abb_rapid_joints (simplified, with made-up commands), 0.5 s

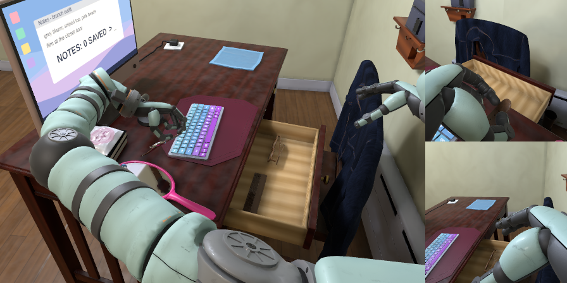R joints 77 34 -30 131 71 -114 147, 501 26 392, 24 77 -59, 97 -22 9, 81, tips 13 -10 103, 18 89 104, 3 90 105. L joints 76 82 -68 56 -57 107 106, 537 393 256, -47 -56 -68, -75 66 -3, 6, tips 15 -25 90, 15 -50 92, 5 -37 54. Torso joints 139. Camera -53 237 718, 78 10 -62, 13 -99 1
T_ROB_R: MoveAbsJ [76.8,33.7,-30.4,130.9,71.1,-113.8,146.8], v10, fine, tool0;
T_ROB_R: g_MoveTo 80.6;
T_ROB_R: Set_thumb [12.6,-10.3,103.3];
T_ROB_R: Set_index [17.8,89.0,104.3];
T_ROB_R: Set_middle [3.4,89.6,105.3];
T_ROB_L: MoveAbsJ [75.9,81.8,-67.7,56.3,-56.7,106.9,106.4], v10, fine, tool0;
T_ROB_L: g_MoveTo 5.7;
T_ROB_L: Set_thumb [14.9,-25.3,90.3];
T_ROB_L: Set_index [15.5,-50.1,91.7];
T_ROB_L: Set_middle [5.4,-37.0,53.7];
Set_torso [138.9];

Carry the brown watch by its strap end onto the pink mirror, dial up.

T_ROB_L: MoveAbsJ [75.3,85.8,-71.1,62.4,-67.8,116.0,83.6], v150, fine, tool0;
T_ROB_L: g_MoveTo 0.0;
T_ROB_L: Set_thumb [14.7,-28.4,88.9];
T_ROB_L: Set_index [16.2,-45.5,89.4];
T_ROB_L: Set_middle [5.4,-37.0,53.6];
